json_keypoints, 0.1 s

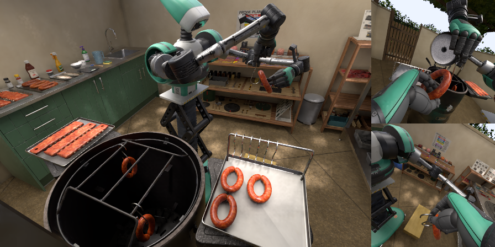R 401 -18 1311, -19 -2 -98, -19 98 2, 0, tips 14 42 125, 17 51 125, 6 46 63, -10 43 56, -22 42 51. L 449 36 1213, -75 -50 -43, -44 87 -22, 18, tips 14 -27 124, 24 -60 125, 6 -59 125, -10 -43 56, -22 -42 51. Base. Camera 695 -839 1566, -55 62 -56, 78 63 -6
{"right": {"points": [424.4, -15.7, 1428.5, 403.1, -28.3, 1310.7, 399.2, -8.7, 1311.0], "thumb": [13.5, 42.4, 124.6], "index": [16.7, 50.7, 125.3], "middle": [6.4, 45.6, 62.8], "ring": [-10.1, 42.9, 56.3], "little": [-21.7, 41.8, 51.3]}, "left": {"points": [539.5, 95.9, 1264.9, 440.8, 52.8, 1208.7, 457.6, 20.0, 1217.0], "thumb": [14.1, -26.9, 124.4], "index": [23.6, -60.2, 125.4], "middle": [6.3, -59.1, 125.3], "ring": [-9.8, -43.3, 55.7], "little": [-22.2, -41.9, 50.8]}, "base": [0.0, 0.0, 0.000]}

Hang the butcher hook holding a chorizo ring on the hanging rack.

{"right": {"points": [424.4, -15.8, 1428.6, 403.0, -28.5, 1310.7, 399.2, -8.8, 1311.0], "thumb": [16.1, 55.7, 119.9], "index": [18.7, 38.9, 120.9], "middle": [6.4, 45.6, 62.7], "ring": [-10.3, 43.1, 56.0], "little": [-21.3, 41.9, 51.3]}, "left": {"points": [524.4, 88.2, 1254.1, 429.1, 38.4, 1199.8, 439.3, 18.6, 1205.0], "thumb": [14.7, -44.7, 119.5], "index": [22.4, -51.6, 122.4], "middle": [6.2, -50.1, 121.3], "ring": [-9.9, -42.7, 55.7], "little": [-21.9, -41.9, 50.8]}, "base": [0.1, 0.0, 0.000]}
